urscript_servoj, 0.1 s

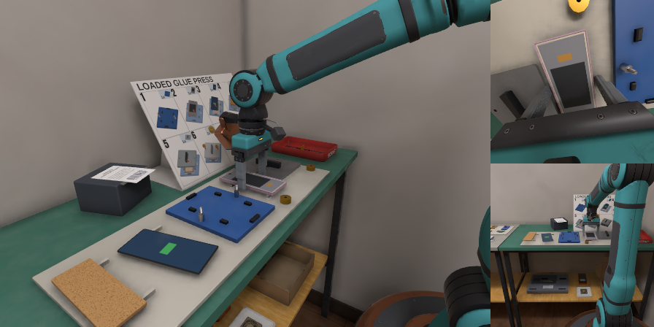R joints 3 -4 118 0 66 6, 589 -25 29, 0 0 -100, 16 99 0, 85. Camera 321 574 321, 40 -84 -36, -90 -43 -1
servoj([0.0483, -0.0645, 2.0547, 0.0014, 1.1497, 0.1125])
rq_move(57)

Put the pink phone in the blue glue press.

rq_move(87)
